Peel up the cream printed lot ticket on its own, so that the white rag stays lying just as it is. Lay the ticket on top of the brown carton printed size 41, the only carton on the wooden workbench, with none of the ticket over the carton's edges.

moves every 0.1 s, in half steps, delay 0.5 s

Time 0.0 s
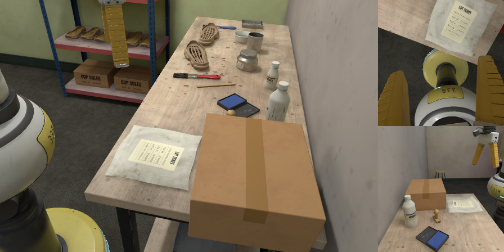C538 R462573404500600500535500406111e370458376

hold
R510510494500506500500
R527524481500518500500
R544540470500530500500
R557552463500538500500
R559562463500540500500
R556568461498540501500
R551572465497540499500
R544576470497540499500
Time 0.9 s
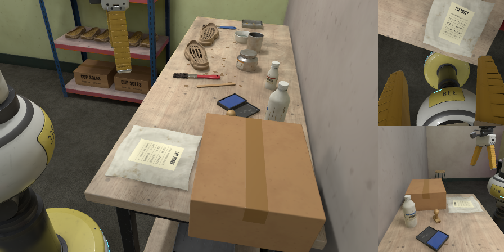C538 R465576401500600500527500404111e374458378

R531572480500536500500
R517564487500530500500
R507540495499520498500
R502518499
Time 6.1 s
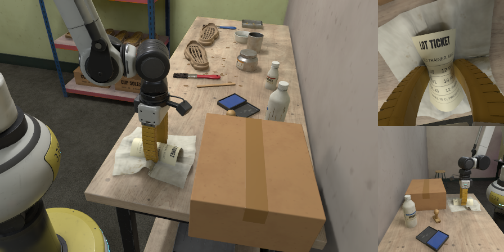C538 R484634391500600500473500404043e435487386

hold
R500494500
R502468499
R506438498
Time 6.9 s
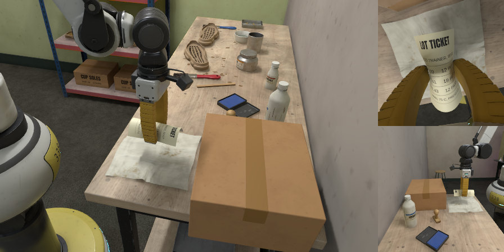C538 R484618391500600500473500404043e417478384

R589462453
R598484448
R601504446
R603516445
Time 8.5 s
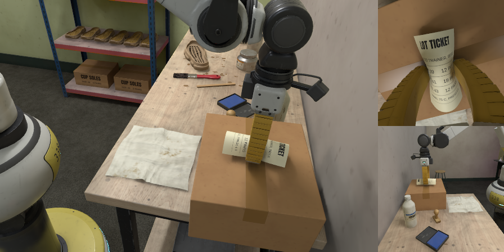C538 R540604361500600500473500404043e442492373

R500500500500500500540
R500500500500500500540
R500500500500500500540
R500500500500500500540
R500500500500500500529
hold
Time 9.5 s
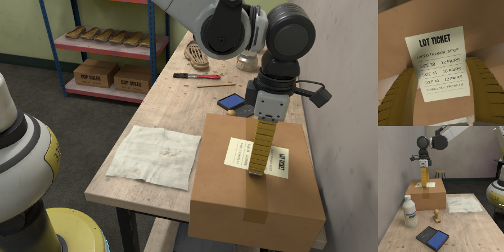C538 R541606360500600500473500404083e444494373

R500414500
R500420500
R500442500
R500472500
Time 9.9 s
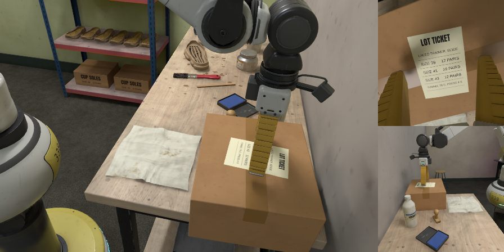C538 R541602360500600500473500404111e443493373

hold
hold
hold
hold
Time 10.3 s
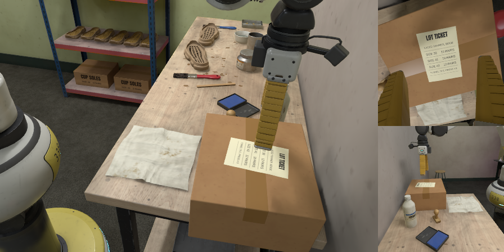C538 R541586360500600500473500404111e437488374

hold
hold
hold
hold
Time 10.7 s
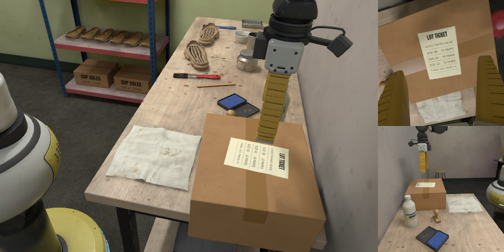C538 R541584360500600500473500404111e436487374

hold
hold
hold
hold
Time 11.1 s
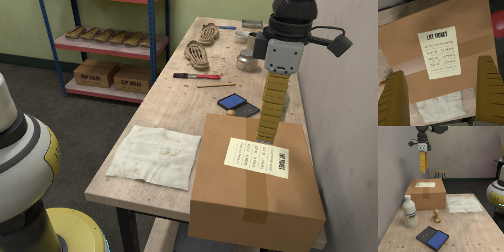C538 R541584360500600500473500404111e436487374

hold
hold
hold
hold
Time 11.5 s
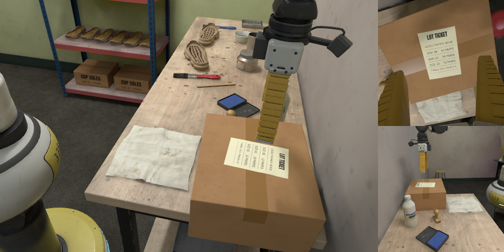C538 R541584360500600500473500404111e436487374

done
